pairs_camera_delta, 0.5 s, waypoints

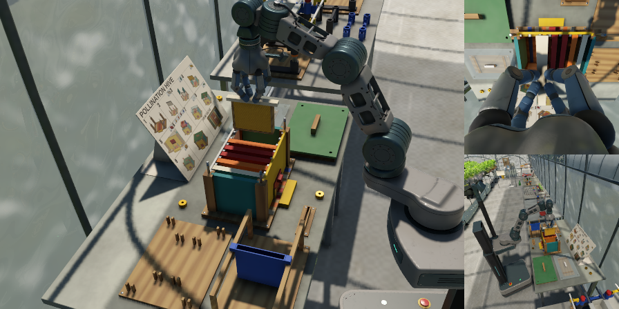R 61 -181 1394, 7 78 62, -90 32 -30, 19, tips 0 -18 158, 20 0 158, 0 20 158, -17 0 159. Base. Camera 1061, -7 -78 -62

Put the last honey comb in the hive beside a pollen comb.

position x=+5 y=+10 z=+39 rotation rx=+0.3 ry=-0.1 rz=+0.2 grip=-15 thumb thumb_x=+0 thumb_y=+31 thumb_z=-21 index index_x=-44 index_y=+0 index_z=-33 middle middle_x=+0 middle_y=-44 middle_z=-33 ring ring_x=+43 ring_y=+0 ring_z=-35
